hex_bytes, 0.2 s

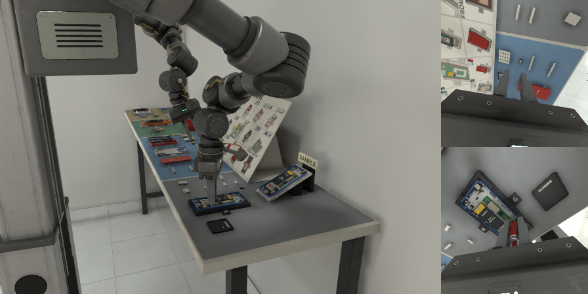R -24 390 817, 1 100 0, -16 0 -99, 15. L -95 297 1141, 32 94 15, -90 35 -26, 22. Base. Camera 430, 0 29 96, 100 0 0

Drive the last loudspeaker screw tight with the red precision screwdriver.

8038148017F5803DB9FF0800800800800800800CC7800800800
